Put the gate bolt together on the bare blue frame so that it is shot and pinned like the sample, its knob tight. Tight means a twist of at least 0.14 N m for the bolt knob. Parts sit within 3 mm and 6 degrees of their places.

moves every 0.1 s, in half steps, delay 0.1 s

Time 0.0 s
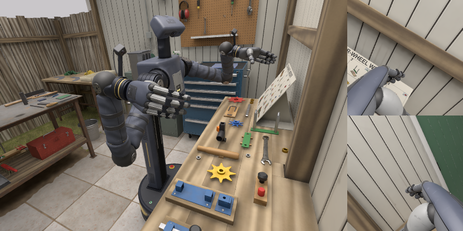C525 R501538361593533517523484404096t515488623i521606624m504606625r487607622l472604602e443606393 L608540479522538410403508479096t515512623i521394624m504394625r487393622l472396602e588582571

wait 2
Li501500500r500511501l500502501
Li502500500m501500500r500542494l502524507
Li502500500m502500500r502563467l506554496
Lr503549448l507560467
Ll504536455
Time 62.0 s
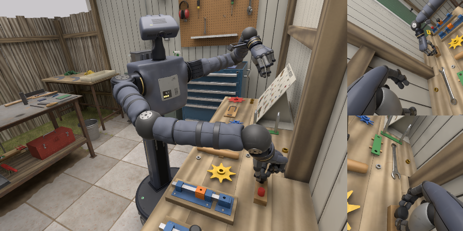C525 R566613364500600500581500558024t515524624i524564626m506564626r490540566l479539559e476567377 L598551452528592474515523596047t515484624i524422626m507422625r490460566l479461559e599548558

Rr500500497
Rr500500497l501501498
R500496500l501500498
R500488500t501511497m500493497r500500497l500500498
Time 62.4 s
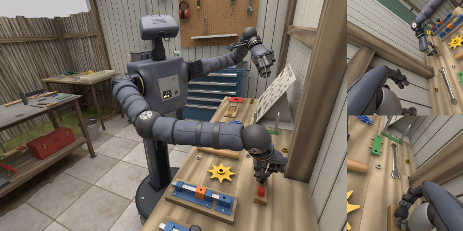C525 R566613364500600500581500558023t515526625i524563625m506564626r490540562l479540556e476567377 L598551452528592474515523596047t515484624i524422626m507422625r490460566l479461559e599548558

R498472499
R496456500500496500500r500501497l500500498
R492440499500486500500
R485430499500476500500
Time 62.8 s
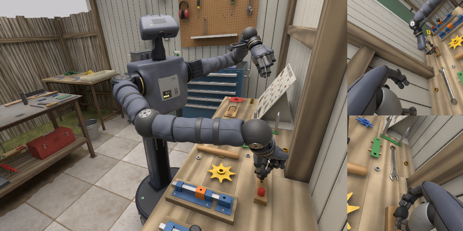C525 R565608363500600500581500559023t516525625i524563625m506564626r490540559l479540554e476564377 L598551452528592474515523596047t515484624i524422626m507422625r490460566l479461559e599548558

R474430495500464500500r500501498l500501499
R462440492500454500500
R450454490500448500500
R440468488500446500500t500514497i499495499m499493497r499501499l500501499
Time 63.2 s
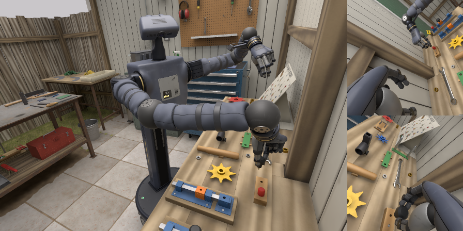C525 R560593362501600500563499578023t516525624i524563625m506564626r490542557l478541552e480556378 L598551452528592474515523596047t515484624i524422626m507422625r490460566l479461559e599548558

R434480488502444501500t500515496i499494498m499492497
R430490487502444501500t501516496r500501499
R430496487500446500500
R430500487499446502500r500501500e480480490 Le498500499
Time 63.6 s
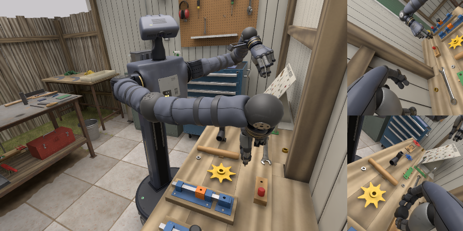C525 R547588360501600501527499596023t515526624i524563625m506564626r490542556l478541551e482552379 L598551452528592474515523596047t515484624i524422626m507422625r490460566l479461559e599548558

R436502489499450502500e476458491
R440502488499454502500e476450491 Le495498502
R440504488499456502500e477452493
R436508489500452500500e473450492
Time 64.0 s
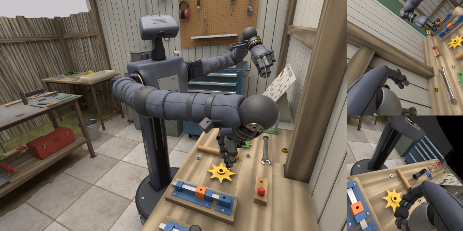C525 R533588357501600500490500599023t516526624i524563625m506564626r490543556l478541551e477545377 L598551452528592474515523596047t515484624i524422626m507422625r490460566l479461559e599548558

R432516487502448501500e471462493
R434528488501448503500e469480491
R446536490499452502500e470496489
R460542493500460500500e476504491
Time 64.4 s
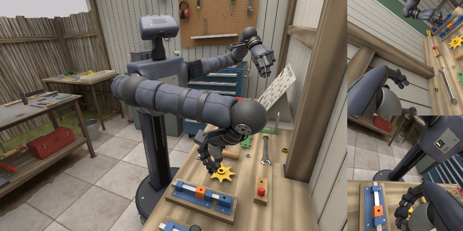C525 R519592354500600501454499589023t516526624i524563625m506564626r490543556l478541551e470537375 L598551452528592474515523596047t515484624i524422626m507422625r490460566l479461559e599547558

R472540496500472500500t500514497i499495499
R484532496500486500500t500511498i499496500m500494498
R493520497500494500500i499496499
hold
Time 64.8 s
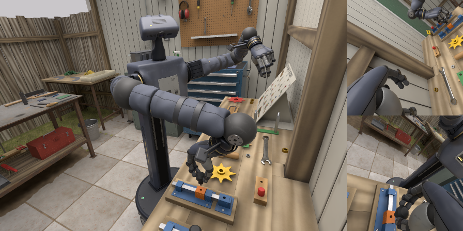C525 R513600353500600501436500577023t515526625i524563625m506564626r490543556l478541551e466539373 L598551452528592474515523596047t515484624i524422626m507422625r490460566l479461559e599547558

R499502502
hold
R500500500
hold
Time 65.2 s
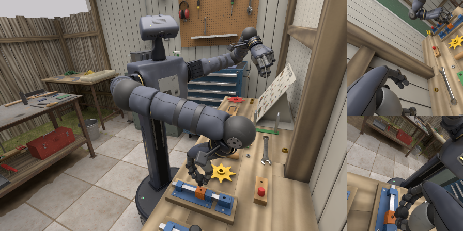C525 R512601353500600501435499576023t515526625i524563625m506564626r490543556l478541551e466539373 L598551452528592474515523596047t515484624i524422626m507422625r490460566l479461559e599547558

R500502500
R501504498
R503506499499500502500
R503508499
R501512498
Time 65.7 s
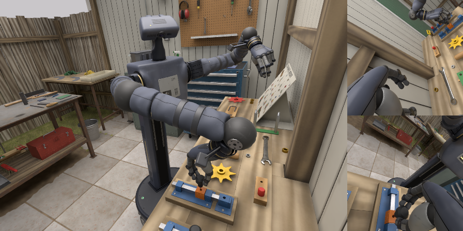C525 R513602353499600501435499576023t515526625i524563625m506564626r490543556l478541551e466540373 L598551452528592474515523596047t515484624i524422626m507422625r490460566l479461559e599547558

R501512498
R501510498
R500508500
R500506500
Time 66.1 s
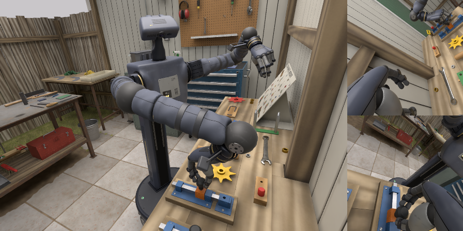C525 R513604352499600501435499576023t515526625i524563625m506564626r490543556l478541551e467541373 L598551452528592474515523596047t515484624i524422626m507422625r490460566l479461559e599547558

hold
R500502500
hold
Rt499512497m500493497
Rt499513496i499494498m500492497
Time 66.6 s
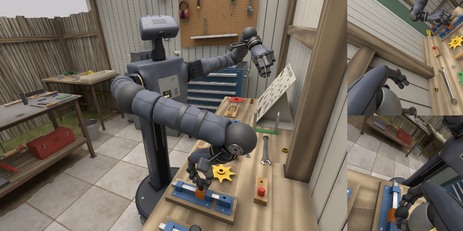C525 R513605352499600500435499576023t515526625i524564625m506564626r490543556l478541551e467542373 L598551452528592474515523596047t515484624i524422626m507422625r490460566l479461559e599547558

R500502500500516500500t499515496i499493498m500491497
R502502501498558499500t500515496e474502490
R502502501498594499500
R500502500500608500500
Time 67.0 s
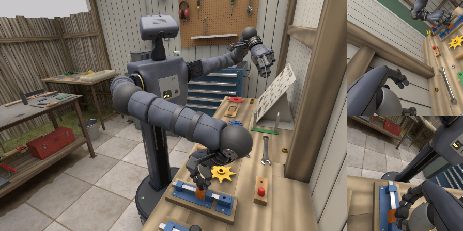C525 R513605353499600499459500591023t514526624i524563625m506564626r490543556l478541551e465542372 L598551452528592474515523596047t515484624i524422626m507422625r490460566l479461559e599547558

R501502498500610500500
R503502499500610500500e391514483
R503502499498610499500
R501502498498610499500e389490501
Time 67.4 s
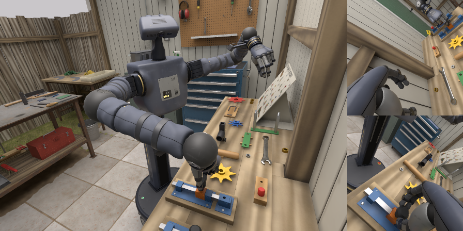C525 R513605353499600500538501593022t514526624i524563625m506564626r490543556l478541551e446544368 L598551452528592474515523596047t515484624i524422626m507422625r490460566l479461559e599547558

R501500496498610499500
R501502496498608499500e411472516
R501502498499600497500
R501502498499586497500e454456519
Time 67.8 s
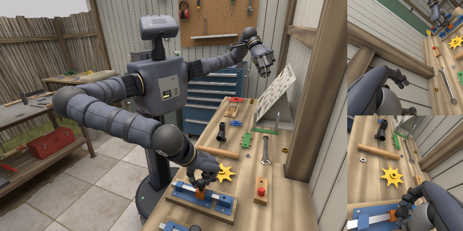C525 R513605352498600500593502537023t514526624i524563625m506564626r490543556l478541551e424540370 L598551452528592474515523596047t515484624i524422626m507422625r490460566l479461559e599547558

R501502498500576500500
R501502498500570500500t502515496
R501502498500564500500e522424521
R499502497500556500500e529432519
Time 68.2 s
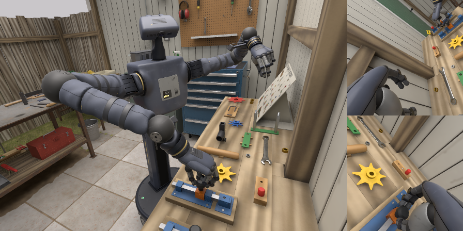C525 R514605352499600500599501483023t514526624i524563625m506564626r490543556l478541551e418529373 L598551452528592474515523596047t515484624i524422626m507422625r490460566l479461559e599547558

R499502497499554502500e521460512
R498502499501554503500e512488502
R498502499502562501500e505514493
R499502497500570500500e508534484 L498500499
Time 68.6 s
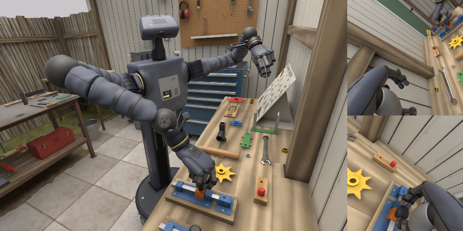C525 R513605352499600500584501446022t515526624i524563625m506564626r490543556l478541551e422520376 L598551452528592474515523596047t515484624i524422626m507422625r490460566l479461559e599547558

R500500496498578499500e517544478
R499502497498592499500e542536479
R501502498499604502500e569526481
R501502498499608502500
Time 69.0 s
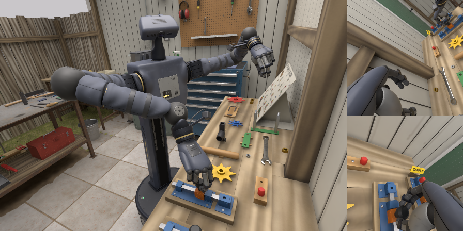C525 R513605352500600500537500407022t515526624i524563625m506564626r490543556l478541551e426527373 L598551452528592474515523596047t515484624i524422626m507422625r490460566l479461559e599547558

R500502500499610502500
R497500501499612502500e601500504
R497500501500610500500t503516496
R499500502500610500500
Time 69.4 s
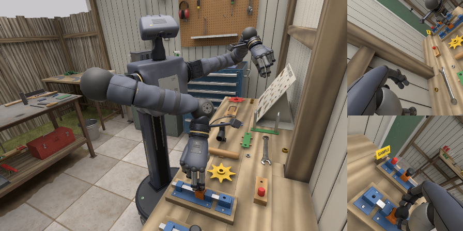C525 R513605352499600500457500410023t514526624i524563625m506564626r490543556l478541551e446529371 L598551452528592474515523596047t515484624i524422626m507422625r490460566l479461559e599547558

R499500502499610502500e576522509
R499500502499610502500
R501500503500602500500e555514512
R501500503500562500500
